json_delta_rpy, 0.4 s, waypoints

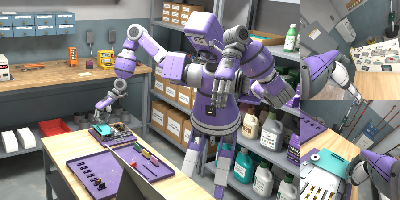R 178 -556 74, 0 0 -100, 74 -67 0, 14, tips 15 32 124, 24 61 125, 6 61 125, -10 43 55. L 568 123 454, 0 0 -100, -100 0 0, 96, tips 15 12 123, 21 -106 124, 4 -106 125, -13 -107 122. Base. Camera 1639 303 834, -87 -35 -35, -39 92 4

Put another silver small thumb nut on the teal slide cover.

{"right": {"position": {"x": -1.0, "y": 1.2, "z": 0.1}, "rotation": {"roll": 0.0, "pitch": 0.3, "yaw": -20.2}, "grip": 0.00, "thumb": {"thumb_x": 4.0, "thumb_y": 16.0, "thumb_z": -5.0}, "index": {"index_x": -1.6, "index_y": -8.3, "index_z": -2.7}, "middle": {"middle_x": -0.2, "middle_y": -7.4, "middle_z": -3.0}, "ring": {"ring_x": 0.0, "ring_y": 0.0, "ring_z": -0.1}}, "left": {"position": {"x": 0.4, "y": -0.4, "z": 0.1}}, "base": {"forward": -0.1, "left": -0.1, "turn_left": 0.0}}
